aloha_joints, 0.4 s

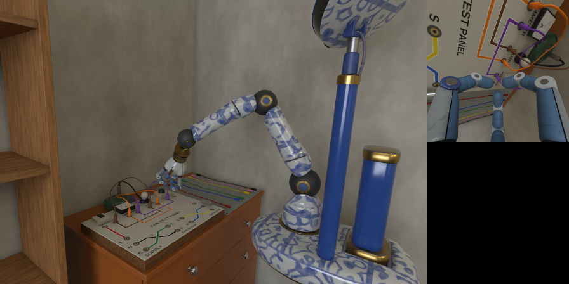R joints -9 25 25 101 -45 42 69, 576 193 1055, 46 -9 -88, 87 -13 47, 18, tips 0 -17 133, 15 8 133, -15 8 133. Torso joints 573. Base. Camera -158 940 1439, 55 -81 -18, -82 -57 4
[-0.158, 0.436, 0.431, 1.762, -0.777, 0.741, 1.196, 0.13, 0.000, -0.017, 0.133, 0.015, 0.008, 0.133, -0.015, 0.008, 0.133, 0.573, 0.000, 0.000, 0.000]

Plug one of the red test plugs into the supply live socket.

[0.165, 0.442, 0.600, 1.706, -0.442, 0.965, 0.719, 0.13, 0.000, -0.017, 0.133, 0.015, 0.008, 0.133, -0.015, 0.008, 0.133, 0.572, 0.000, 0.000, 0.000]
